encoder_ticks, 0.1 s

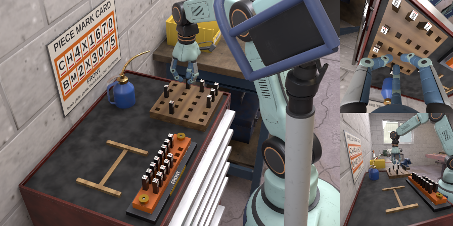R joints 36 14 96 6 64 -129, 385 -267 115, -1 2 -100, -1 100 2, 21, tips 0 -18 146, 17 10 147, -16 9 147. Torso joints 266. Base. Camera -55 838 933, 32 -70 -64, -92 -40 -2
2453,2207,3136,2116,2781,584,21,0,-18,146,17,10,147,-16,9,147,266,0,0,2048

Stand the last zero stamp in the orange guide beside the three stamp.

2485,2262,3068,2115,2792,555,21,0,-18,146,17,10,147,-16,9,147,266,0,0,2048
